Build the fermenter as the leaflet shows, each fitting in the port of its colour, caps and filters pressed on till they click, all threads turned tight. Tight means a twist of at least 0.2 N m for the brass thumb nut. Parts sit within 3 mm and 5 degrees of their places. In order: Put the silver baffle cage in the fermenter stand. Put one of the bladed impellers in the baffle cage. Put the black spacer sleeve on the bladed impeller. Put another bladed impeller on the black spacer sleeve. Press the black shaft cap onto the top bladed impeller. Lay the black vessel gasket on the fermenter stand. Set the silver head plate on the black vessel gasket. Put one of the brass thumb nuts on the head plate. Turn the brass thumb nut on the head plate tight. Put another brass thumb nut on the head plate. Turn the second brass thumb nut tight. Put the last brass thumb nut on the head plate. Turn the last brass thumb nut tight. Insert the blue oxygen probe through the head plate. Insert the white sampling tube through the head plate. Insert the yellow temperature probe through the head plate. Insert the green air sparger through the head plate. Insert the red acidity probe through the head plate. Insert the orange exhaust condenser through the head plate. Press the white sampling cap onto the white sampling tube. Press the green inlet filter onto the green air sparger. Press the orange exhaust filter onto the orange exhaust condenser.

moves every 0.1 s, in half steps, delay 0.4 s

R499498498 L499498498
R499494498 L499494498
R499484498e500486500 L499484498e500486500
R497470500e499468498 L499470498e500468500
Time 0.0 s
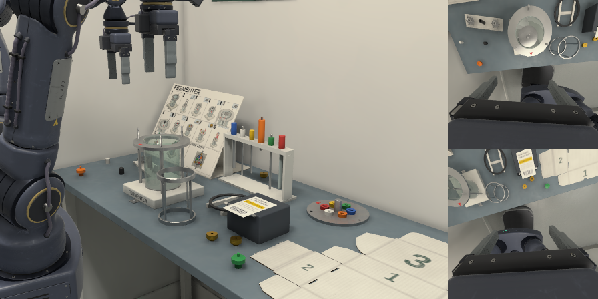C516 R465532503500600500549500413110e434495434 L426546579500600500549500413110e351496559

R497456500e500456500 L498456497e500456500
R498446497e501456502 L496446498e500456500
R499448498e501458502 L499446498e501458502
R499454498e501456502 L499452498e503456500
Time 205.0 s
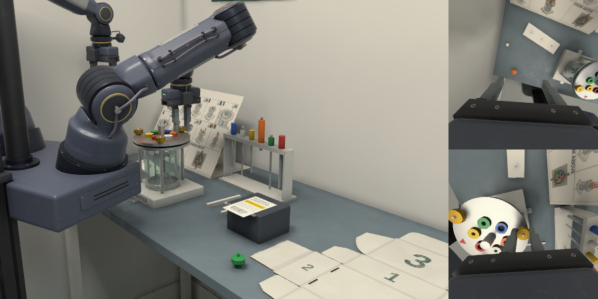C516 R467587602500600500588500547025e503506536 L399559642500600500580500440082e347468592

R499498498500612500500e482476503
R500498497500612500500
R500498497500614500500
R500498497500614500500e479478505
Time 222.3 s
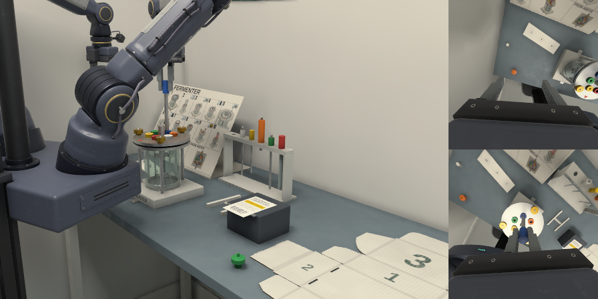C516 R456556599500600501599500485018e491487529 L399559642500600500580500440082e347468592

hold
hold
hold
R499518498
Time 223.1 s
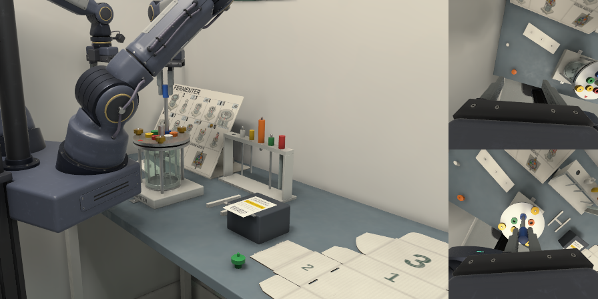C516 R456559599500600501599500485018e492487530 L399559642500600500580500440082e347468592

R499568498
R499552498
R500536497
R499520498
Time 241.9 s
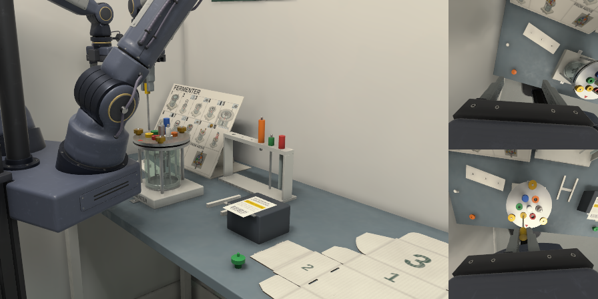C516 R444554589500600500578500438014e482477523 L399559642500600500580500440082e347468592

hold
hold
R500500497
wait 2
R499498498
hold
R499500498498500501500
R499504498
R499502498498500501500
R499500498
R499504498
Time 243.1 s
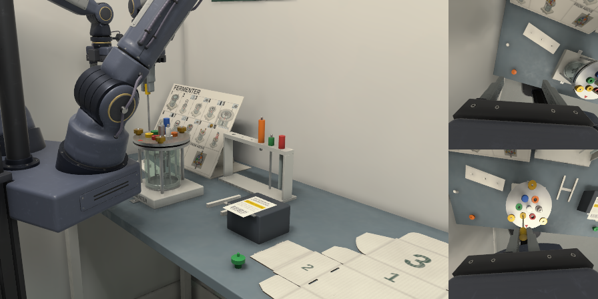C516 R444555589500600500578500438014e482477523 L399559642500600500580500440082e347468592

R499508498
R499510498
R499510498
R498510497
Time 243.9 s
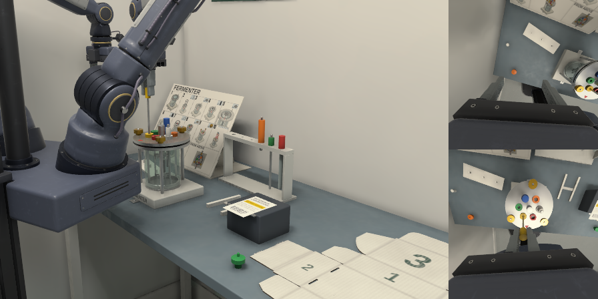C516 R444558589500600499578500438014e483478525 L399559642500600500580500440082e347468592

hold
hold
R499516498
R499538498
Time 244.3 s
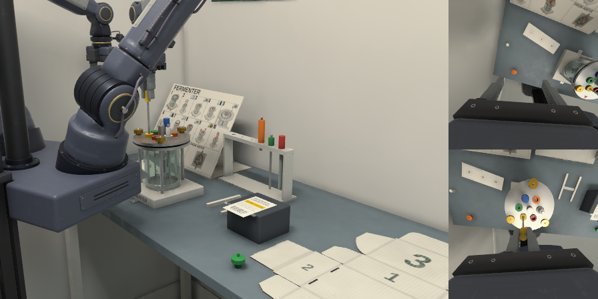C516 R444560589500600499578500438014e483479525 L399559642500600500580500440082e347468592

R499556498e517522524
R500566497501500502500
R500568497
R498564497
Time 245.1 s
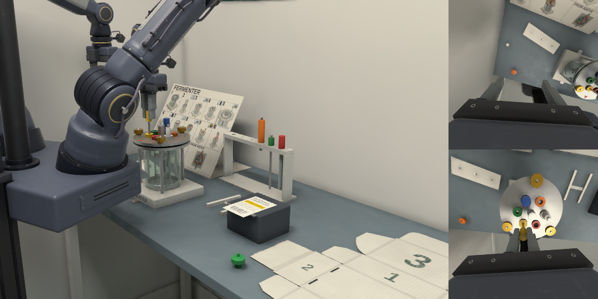C516 R444576589499600499578500438014e487483532 L399559642500600500580500440082e347468592

R499504498500500500507
hold
hold
R500494497
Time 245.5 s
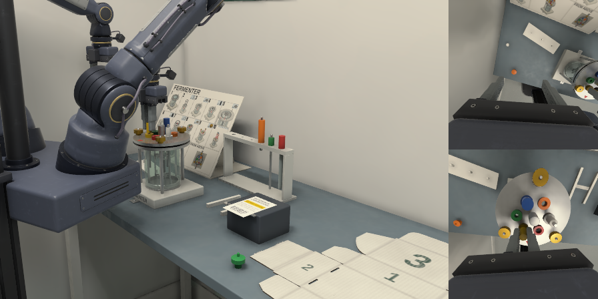C516 R444583589499600499578500438014e488486536 L399559642500600500580500440082e347468592

R500476497e500496490
R502452499e498488477
R512436499502492499500e496480463
R526432499502486499503e498480455
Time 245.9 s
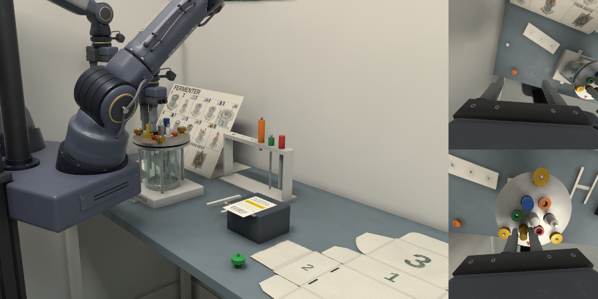C516 R444584589499600499578500438021e488487536 L399559642500600500580500440082e347468592

R553450499502482499500e506488454
R580472499500482500500e516500454
R596490498499482498500e522508458
R605498499500480500500
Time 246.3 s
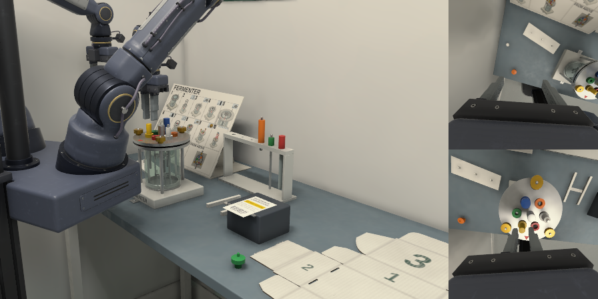C516 R446574589500600500581500441021e487484531 L399559642500600500580500440082e347468592

R605500499500480500500
R608500500500480500503
R604500498500480497500
R604500498500480497500e526524481
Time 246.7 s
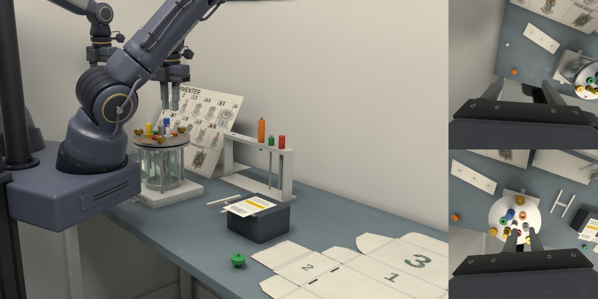C516 R463568589500600500588500452024e490483521 L399559642500600500580500440082e347468592

R605500499500480500500e530530486
R605502499500480500500e529532492
R605504499502480499500e527532496
R602504499500482497500e527534500
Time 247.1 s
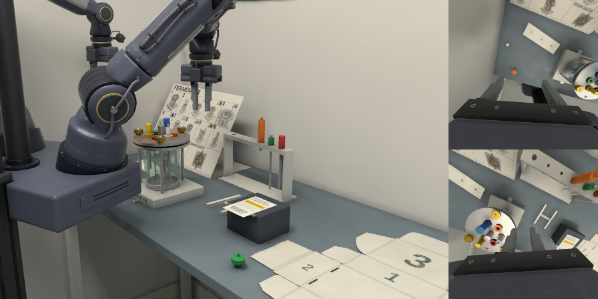C516 R485568589500600500594500465027e494486515 L399559642500600500580500440082e347468592

R605508499499482498500
R605512499499482498500
R593516500502482499500
R580518499502484499500
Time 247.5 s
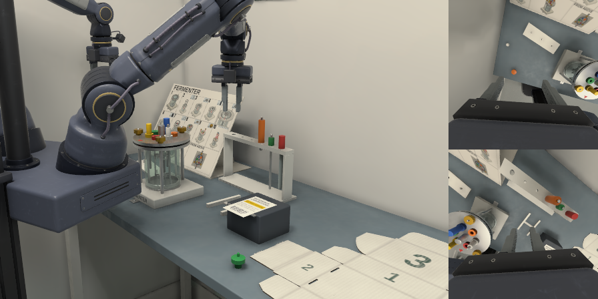C516 R508569589499600500598501479027e500492512 L399559642500600500580500440082e347468592

R553522499500486500500
R527524500500490497500
R510520500500494497500
R502514499
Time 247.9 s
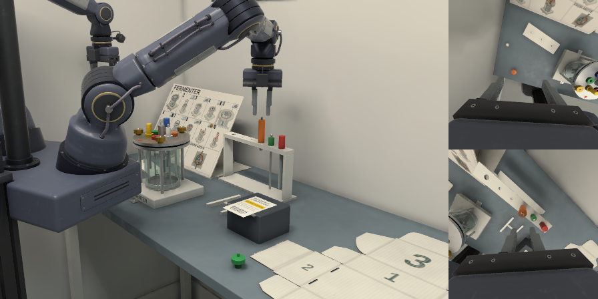C516 R529572589499600500600501492027e506500514 L399559642500600500580500440082e347468592

hold
hold
hold
hold
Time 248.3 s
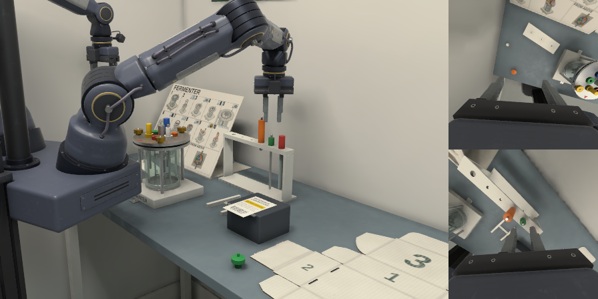C516 R535577589500600500600500498027e508505516 L399559642500600500580500440082e347468592

hold
hold
R496498501
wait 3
R497516500e507516500
R497534500
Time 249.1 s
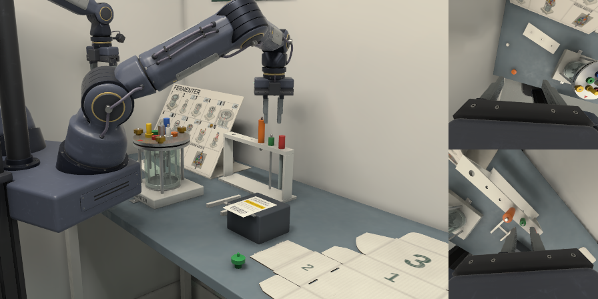C516 R535578589500600500600500498027e508505516 L399559642500600500580500440082e347468592

R499550498
R499552498
R497546500
R497532500
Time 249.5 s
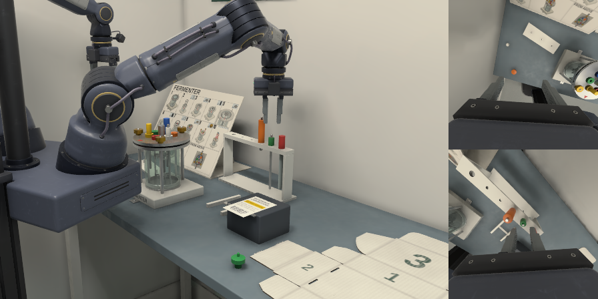C516 R535579589500600500600500498027e509506516 L399559642500600500580500440082e347468592

R496520498
R498512497
hold
hold
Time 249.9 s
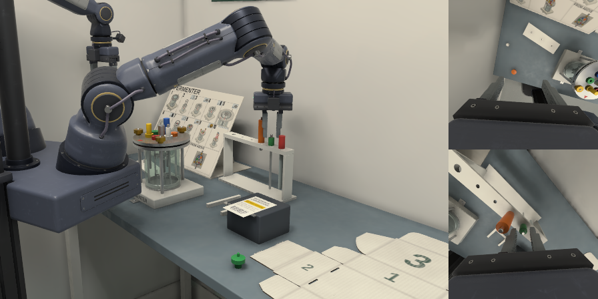C516 R535589589500600500600500498027e511511517 L399559642500600500580500440082e347468592

R497498500500500500473
hold
hold
hold
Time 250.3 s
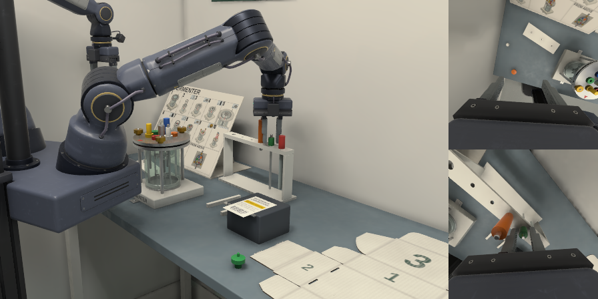C516 R535593589500600500600500498027e511512517 L399559642500600500580500440082e347468592

hold
hold
R497492500
R497470500
R500444500e492482496
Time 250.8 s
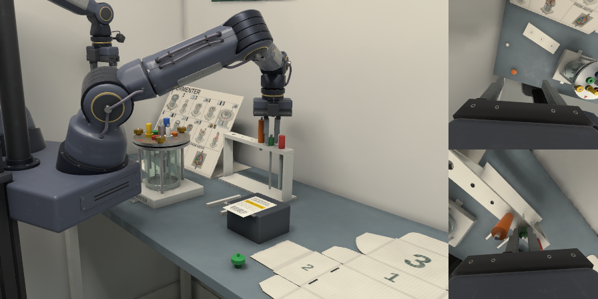C516 R535593589500600500600500498016e511512517 L399559642500600500580500440082e347468592

R499414498e487470495
R499396498e482462496
R497386500e478460501
R497386500500498500500e479462505
R497390500e479466508
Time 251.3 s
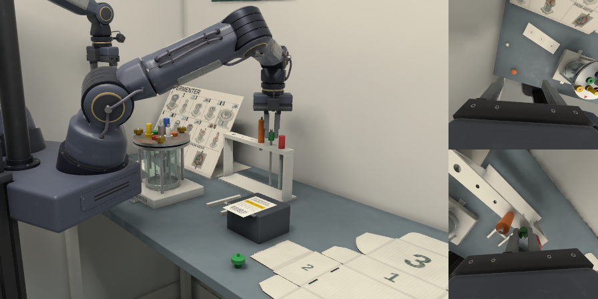C516 R535587589500600500600500498016e510510517 L400559642500600500580500440082e347468592

R493394497500496500500e480470509
R475414493500486500500
R455438485500478500500
R428454478500472500500
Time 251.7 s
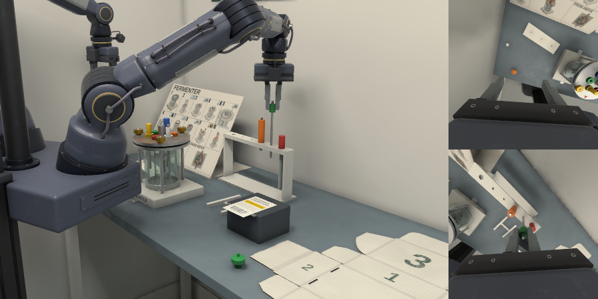C516 R535565589500600500600500498016e506501516 L399559642500600500580500440082e347468592

R408464470500470500500
R394468468500466500500
R392468469500466500500e463460458
R388468474498466501500e464466467
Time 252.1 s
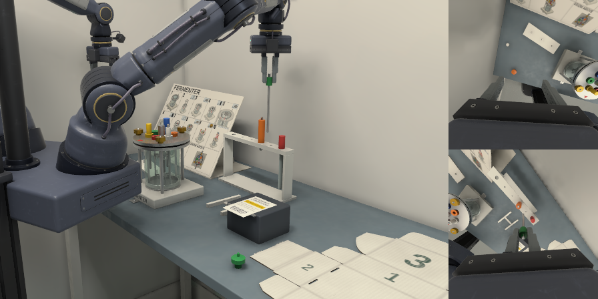C516 R530546588500600500600500508016e501494515 L399559642500600500580500440082e347468592

R391472481498466501500e467470477
R388476494501464502500e471476491
R389480505501464502500
R390484517500466500500
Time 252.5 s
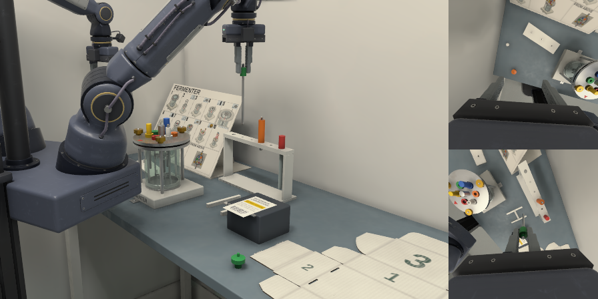C516 R510540582501600500595499531016e493484505 L399559641500600500580500440082e347468592

R389488527500466500500
R395494538501466502500
R396498544500466503500e519520579
R400504546498466501500e516524592
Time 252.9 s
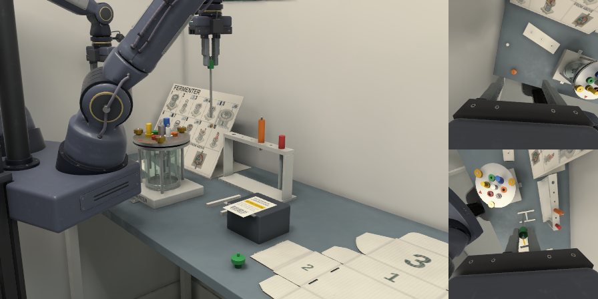C516 R487535580500600500584500554016e487479502 L399559642500600500580500440082e347468592

R403512547500464500500e507524593
R425530536502466499500e503524574
R449544524501470502500
R471548511501476502500
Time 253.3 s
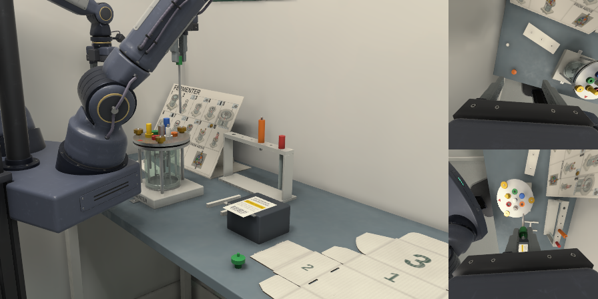C516 R465533588500600500568500573016e488480513 L399559642500600500580500440082e347468592

R486544505501482502500
R493532500500490500500
R499518498500494500500
R499506498
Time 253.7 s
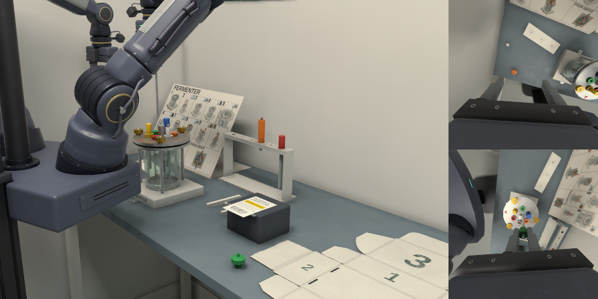C516 R449539596500600500548500588016e489485530 L399559642500600500580500440082e347468592

hold
hold
hold
hold
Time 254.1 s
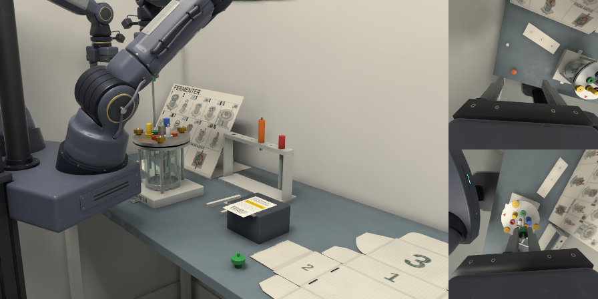C516 R447547597500600500540500592016e491488533 L399559642500600500580500440082e347468592

R500500497
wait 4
R498502497502500499500
R498506497
R500508497
R499508498
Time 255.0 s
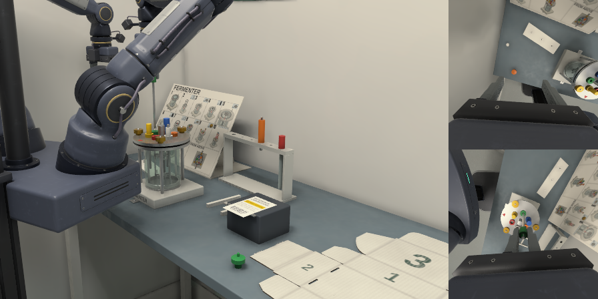C516 R447547597500600500540500592016e491488533 L399559642500600500580500440082e347468592

R499508498
R499508498
R500508497
R500508497
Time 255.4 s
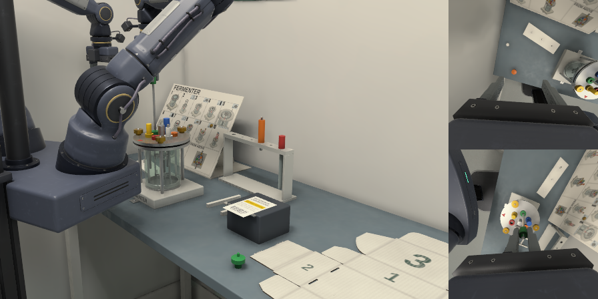C516 R447549597500600500540500592016e491488532 L399559642500600500580500440082e347468592

R499508498
R499508498
R499506498
R499504498
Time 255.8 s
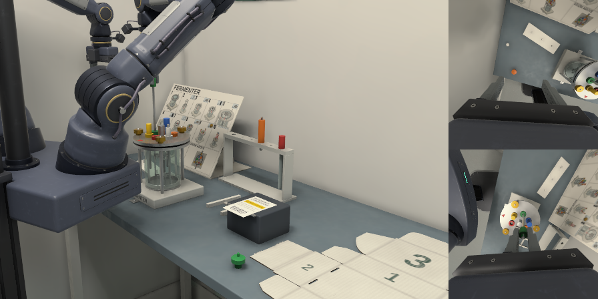C516 R447550597500600500540500592016e492488533 L399559642500600500580500440082e347468592

R499502498
hold
hold
hold
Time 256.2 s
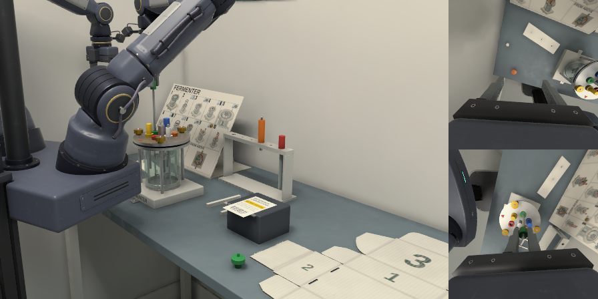C516 R447552597500600500540500592016e492489533 L399559642500600500580500440082e347468592

R499522498e507512510
R499548498e513522515
R500570497e514526520
R500580497e513530522
R499586498e514534527
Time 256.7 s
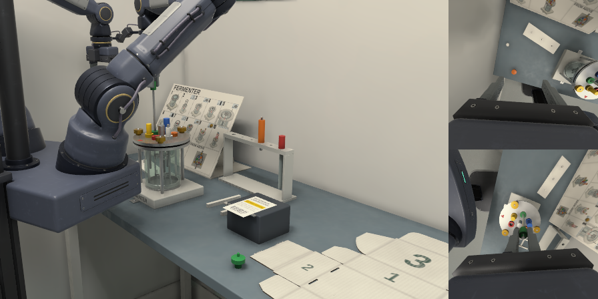C516 R447553597500600500540500592016e492489533 L399559642500600500580500440082e347468592

R499582498e512534528
R499570498e510530525
R498552497e506524518
R499532498
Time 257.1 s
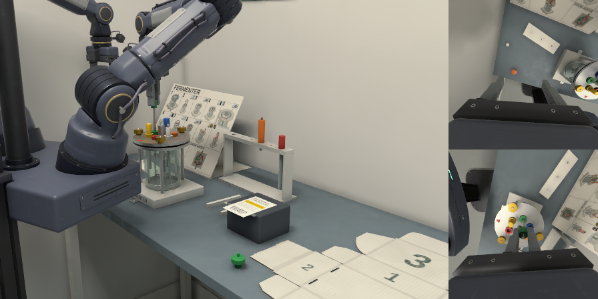C516 R447568597500600500540500592016e495494537 L399559642500600500580500440082e347468592

R500518497500500500510
R499506498500500500507
hold
R499498498
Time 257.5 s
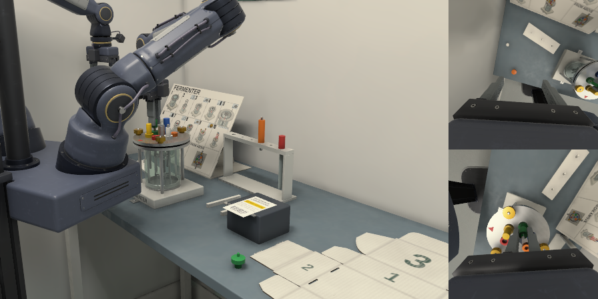C516 R447582597500600500540500592016e497500541 L399559642500600500580500440082e347468592

R500494497
R500472497
R502446499500502500500
R510428497500510500500
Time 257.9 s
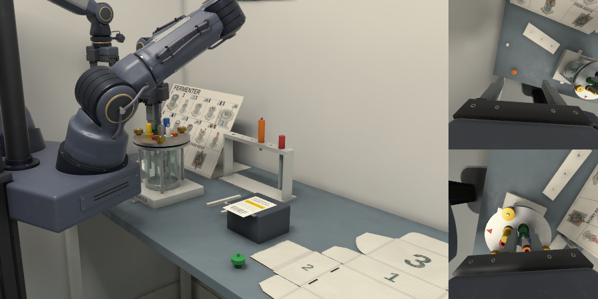C516 R447584597500600500540500592023e497501542 L399559642500600500580500440082e347468592

R525428494500520500500e497470461
R554448489500528500500e507480448
R582472484500530500503e515486438
R601490480500530500500e515490435
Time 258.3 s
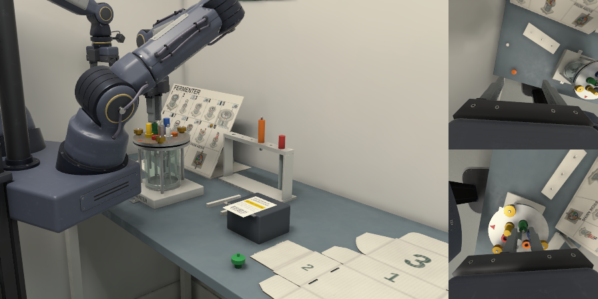C516 R447576597500600500541500591023e496498540 L399559642500600500580500440082e347468592

R605498479500530500504e515494438
R608500480500532500500e512500445
R608500480500530500500e510502451
R610500479499530498500e507502458
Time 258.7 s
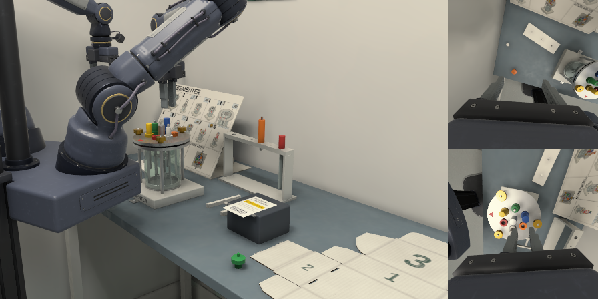C516 R460567595500600500558500581023e497493529 L399559642500600500580500440082e347468592

R608498480499530498500e508504467
R609500481499532498500e509508471
R608502480500532500500e509512479
R608504480500532500500e513516484
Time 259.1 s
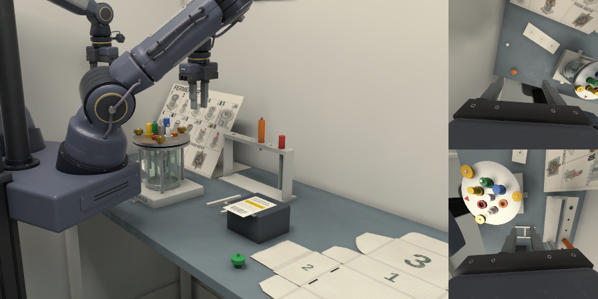C516 R483567590499600500575500567027e500493516 L399559642500600500580500440082e347468592

R607504481500530497500e515518490
R605508482500528497500e517522496
R607512481499530498500e518528502
R603514479500530500500e519532506
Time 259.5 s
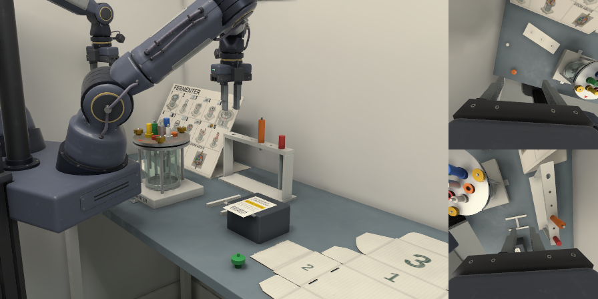C516 R507568586499600500588501547027e502494510 L399559642500600500580500440082e347469592

R589516484500526500500e519532509
R562522488500522497500
R533526494500516497500
R510522497502510499500
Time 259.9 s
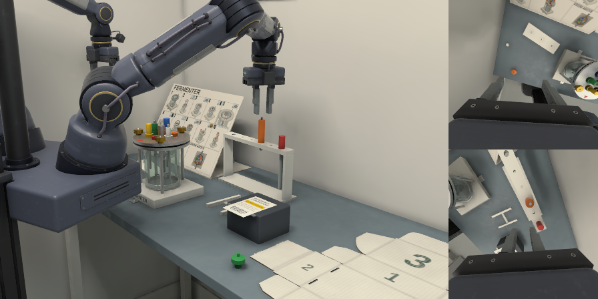C516 R530570582500600500596500527027e505499509 L399559642500600500580500440082e347468592

R502514499500506500500
hold
R496500501
hold
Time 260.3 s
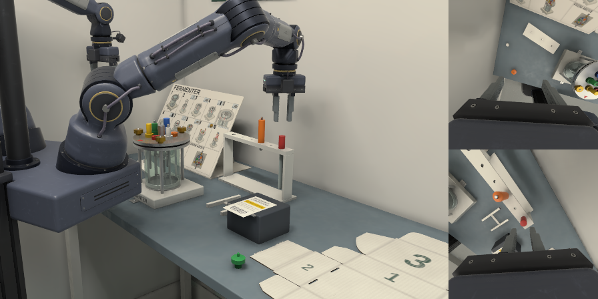C516 R542575580500600500599500513027e508504510 L400559642500600500580500440082e347468592

hold
hold
hold
hold
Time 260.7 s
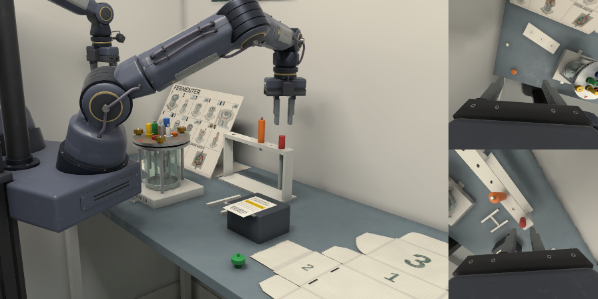C516 R542577580500600500599500511027e509505510 L399559642500600500580500440082e347468592

R494498499
hold
R497498500
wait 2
R497516500
R498536501
R498554501
R498558501
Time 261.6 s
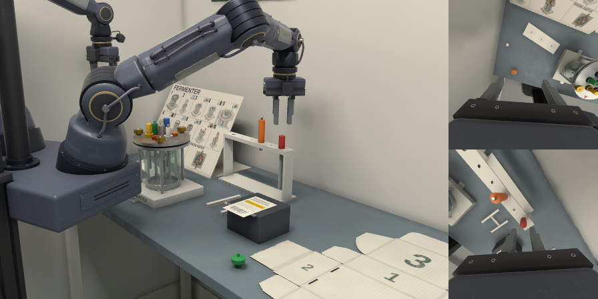C516 R541577580500600500599500511027e509505510 L399559642500600500580500440082e347468592

R497550500
R499534498e510522500
R498520497
R499514498
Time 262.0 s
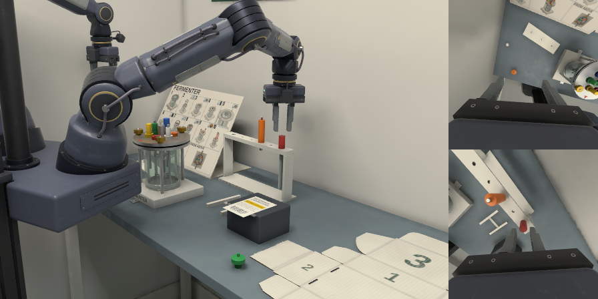C516 R541583581500600500599500511027e510507511 L399559642500600500580500440082e347468592

hold
hold
R497498500500500500473
hold
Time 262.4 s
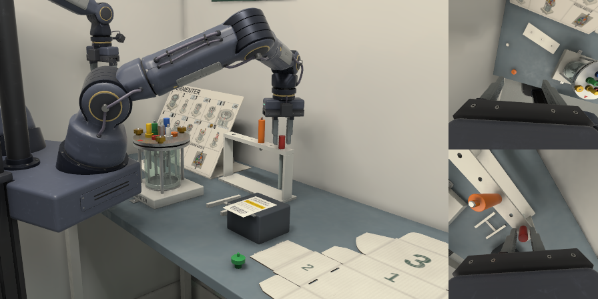C516 R541592581500600500599500512027e512512511 L400559642500600500580500440082e347468592

hold
hold
hold
hold
R499492498
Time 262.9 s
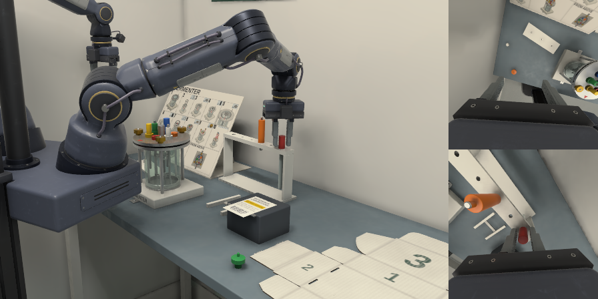C516 R541593581500600500599500512027e512512512 L399559642500600500580500440082e347468592

R499472498
R497446500
R497416500
R497396500e480462497
R497388500e479462498
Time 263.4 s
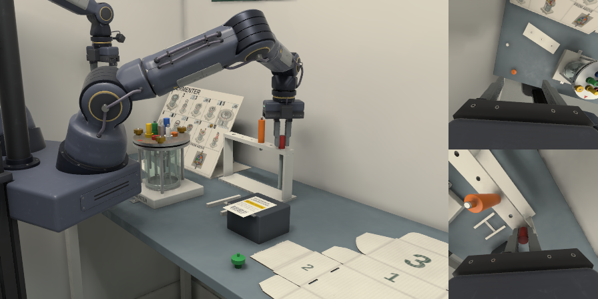C516 R542593581500600500599500511018e512512512 L399559642500600500580500440082e347468592

R496390498e478464503
R496394498e480468507
R490404500e480472507
R467432499e479470498
